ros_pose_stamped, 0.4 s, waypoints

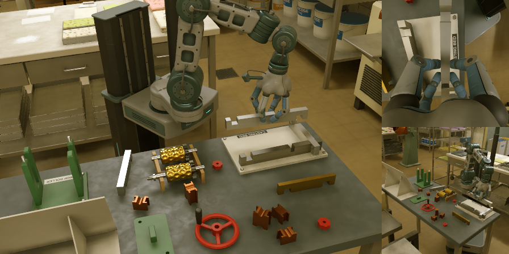R 451 75 106, -8 -14 -99, -12 99 -13, 26, tips 0 -23 156, 23 0 157, 0 23 156, -23 0 157. Base. Camera 1043 -877 817, -58 59 -56, 73 68 -5
pose: {position: {x: 0.4507, y: 0.0747, z: 0.1064}, orientation: {x: 0.056, y: -0.995, z: 0.066, w: 0.045}}
gripper: {position: 0.0265}
thumb: {thumb_x: 0.0000, thumb_y: -0.0227, thumb_z: 0.1563}
index: {index_x: 0.0228, index_y: 0.0000, index_z: 0.1566}
middle: {middle_x: 0.0000, middle_y: 0.0228, middle_z: 0.1563}
ring: {ring_x: -0.0229, ring_y: 0.0000, ring_z: 0.1565}
base: {forward: 0.0000, left: 0.0000, turn_left: 0.000}

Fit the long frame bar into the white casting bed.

pose: {position: {x: 0.4445, y: 0.0892, z: 0.0864}, orientation: {x: 0.106, y: -0.990, z: 0.069, w: 0.056}}
gripper: {position: 0.0116}
thumb: {thumb_x: 0.0000, thumb_y: 0.0006, thumb_z: 0.1438}
index: {index_x: -0.0130, index_y: 0.0000, index_z: 0.1327}
middle: {middle_x: 0.0000, middle_y: -0.0120, middle_z: 0.1334}
ring: {ring_x: 0.0119, ring_y: 0.0000, ring_z: 0.1336}
